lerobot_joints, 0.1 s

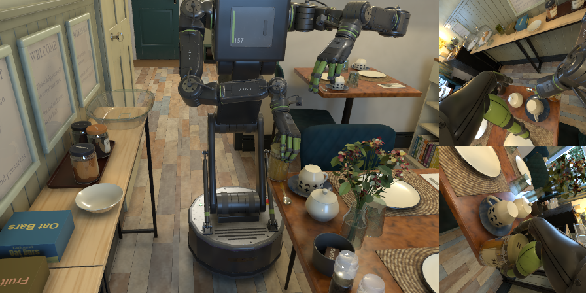R joints 44 5 -76 94 6 -87 47, 444 67 838, 12 -25 -96, 90 43 0, 61, tips 12 6 124, 21 82 125, 4 83 125, -13 77 122, -28 87 110. L joints 90 59 -80 115 -91 62 -172, 455 164 1081, 0 0 -100, -65 76 0, 96, tips 15 12 123, 23 -106 124, 6 -106 125, -10 -40 66, -22 -39 60. Torso joints 470. Camera 1405 -245 1365, -89 9 -45, 9 100 2
{"right_j1.pos": 43.7, "right_j2.pos": 4.9, "right_j3.pos": -76.4, "right_j4.pos": 93.5, "right_j5.pos": 5.8, "right_j6.pos": -86.6, "right_j7.pos": 46.8, "right_grip.pos": 64, "right_thumb_x.pos": 11.8, "right_thumb_y.pos": 5.9, "right_thumb_z.pos": 124.4, "right_index_x.pos": 20.6, "right_index_y.pos": 81.9, "right_index_z.pos": 125.4, "right_middle_x.pos": 4.2, "right_middle_y.pos": 82.8, "right_middle_z.pos": 125.5, "right_ring_x.pos": -12.6, "right_ring_y.pos": 77.4, "right_ring_z.pos": 121.9, "right_little_x.pos": -27.5, "right_little_y.pos": 87.5, "right_little_z.pos": 109.8, "left_j1.pos": 89.6, "left_j2.pos": 59.2, "left_j3.pos": -80.0, "left_j4.pos": 115.3, "left_j5.pos": -90.8, "left_j6.pos": 62.1, "left_j7.pos": -172.1, "left_grip.pos": 100, "left_thumb_x.pos": 15.1, "left_thumb_y.pos": 12.3, "left_thumb_z.pos": 123.0, "left_index_x.pos": 23.2, "left_index_y.pos": -105.6, "left_index_z.pos": 124.3, "left_middle_x.pos": 5.9, "left_middle_y.pos": -106.2, "left_middle_z.pos": 125.3, "left_ring_x.pos": -10.1, "left_ring_y.pos": -39.8, "left_ring_z.pos": 66.1, "left_little_x.pos": -21.8, "left_little_y.pos": -38.5, "left_little_z.pos": 60.0, "t1.pos": 470.3}

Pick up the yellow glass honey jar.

{"right_j1.pos": 43.5, "right_j2.pos": 4.8, "right_j3.pos": -76.5, "right_j4.pos": 93.2, "right_j5.pos": 5.8, "right_j6.pos": -86.4, "right_j7.pos": 46.8, "right_grip.pos": 61, "right_thumb_x.pos": 12.8, "right_thumb_y.pos": 4.9, "right_thumb_z.pos": 124.4, "right_index_x.pos": 20.6, "right_index_y.pos": 83.9, "right_index_z.pos": 125.4, "right_middle_x.pos": 4.2, "right_middle_y.pos": 84.8, "right_middle_z.pos": 125.5, "right_ring_x.pos": -12.6, "right_ring_y.pos": 79.4, "right_ring_z.pos": 121.9, "right_little_x.pos": -27.7, "right_little_y.pos": 88.4, "right_little_z.pos": 109.8, "left_j1.pos": 89.6, "left_j2.pos": 59.2, "left_j3.pos": -80.0, "left_j4.pos": 115.2, "left_j5.pos": -90.8, "left_j6.pos": 62.1, "left_j7.pos": -172.2, "left_grip.pos": 100, "left_thumb_x.pos": 15.1, "left_thumb_y.pos": 12.0, "left_thumb_z.pos": 123.1, "left_index_x.pos": 23.1, "left_index_y.pos": -105.7, "left_index_z.pos": 124.2, "left_middle_x.pos": 6.0, "left_middle_y.pos": -106.2, "left_middle_z.pos": 125.3, "left_ring_x.pos": -10.2, "left_ring_y.pos": -40.1, "left_ring_z.pos": 65.6, "left_little_x.pos": -21.6, "left_little_y.pos": -38.5, "left_little_z.pos": 60.0, "t1.pos": 470.2}
